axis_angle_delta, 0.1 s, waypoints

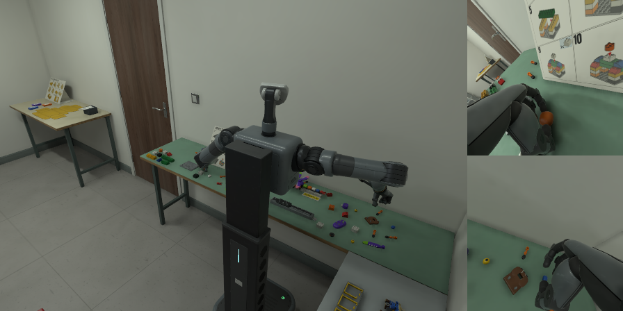R 498 -457 923, -1 1 -100, 91 -42 -1, 13, tips 17 26 107, 26 67 109, 6 44 75, -13 41 67. L 382 730 778, 0 -2 -100, -46 -89 1, 12, tips 18 -26 107, 26 -66 108, 6 -44 73, -13 -40 65. Base. Camera -989 -594 1889, 71 54 -46, 61 -80 0

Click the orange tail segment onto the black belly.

right position: 0.0 0.1 0.0; gripper: 1.2; thumb: 0.0 0.0 0.0; index: 0.0 0.0 0.0; middle: 0.0 0.0 0.0; ring: 0.0 0.0 0.0
left position: -0.1 -0.1 -0.2; rotation: -0.53 0.85 0.03 0.3; gripper: 0.0; thumb: 0.0 -0.7 -0.2; index: -0.1 0.8 -0.2; middle: 0.0 0.0 -0.4; ring: 0.0 0.0 -0.4
base: 0.0 0.0 0.0
